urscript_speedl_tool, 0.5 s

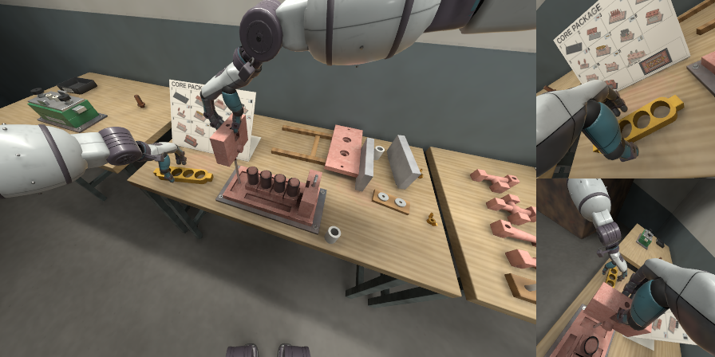R -121 310 449, 0 100 0, -95 0 33, 26, tips 21 35 153, 29 81 154, 6 81 155. L -380 554 495, 1 100 0, -11 0 -99, 76, tips 21 -10 153, 30 -106 155, 6 -106 155. Base. Head 0 51. Camera 615, 0 78 63, 100 0 0

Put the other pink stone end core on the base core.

speedl(in_tool([-0.001, 0.000, 0.022, 0.01, 0.00, -0.02]), a=5) # right
rq_move(231) # right
set_thumb([0.000, 0.000, 0.000]) # right
set_index([0.000, 0.000, 0.000]) # right
set_middle([0.000, 0.000, 0.000]) # right
speedl(in_tool([0.000, 0.000, 0.000, 0.00, 0.00, 0.00]), a=5) # left
rq_move(92) # left
set_thumb([0.000, 0.000, 0.000]) # left
set_index([0.000, 0.000, 0.000]) # left
set_middle([0.000, 0.000, 0.000]) # left
set_base([0.000, 0.000, 0.000])
set_head([0.00, 0.00])
